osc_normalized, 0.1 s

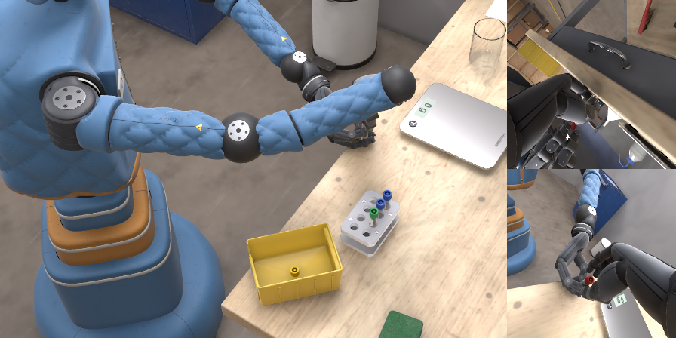R 646 -239 84, 0 0 -100, -8 100 0, 30, tips 17 24 124, 26 70 125, 6 70 124, -13 40 67. L 659 -237 30, 88 -48 -3, 46 82 33, 0, tips 27 -50 119, 25 -60 123, 6 -32 82, -13 -48 117. Camera 314 -1375 1409, 5 62 -78, 98 -17 -7

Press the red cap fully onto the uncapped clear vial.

[0.000, 0.000, 0.000, 0.000, 0.000, 0.000, 0.54, -0.001, 0.038, 0.000, -0.006, -0.037, 0.000, 0.000, -0.025, 0.006, 0.000, 0.000, 0.000, 0.000, 0.000, 0.000, 0.000, 0.000, 0.000, 1.00, 0.000, 0.000, 0.000, 0.000, 0.000, 0.000, 0.000, 0.000, 0.000, 0.000, 0.000, 0.000]
